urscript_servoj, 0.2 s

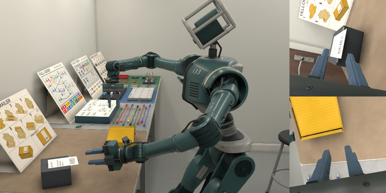R joints 97 58 -95 100 -77 80 -42, 473 -251 171, 3 24 -97, 99 -13 -1, 28. L joints 69 57 -103 101 -46 -31 -137, 595 215 99, 91 -36 -18, -21 -3 -98, 34. Torso joints 400. Base. Camera 560 1408 656, -15 -96 -25, -99 15 0
servoj([1.6861, 1.0180, -1.6589, 1.7375, -1.3449, 1.3957, -0.7393]) # right
rq_move(190) # right
servoj([1.1989, 0.9983, -1.7992, 1.7592, -0.8084, -0.5467, -2.3973]) # left
rq_move(177) # left
set_torso([0.400])
set_base([0.000, 0.000, 0.0000])

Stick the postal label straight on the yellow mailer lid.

servoj([1.1802, 0.9902, -1.7930, 1.7426, -0.8348, -0.5482, -2.3756]) # left
set_base([0.000, 0.000, 0.0001])
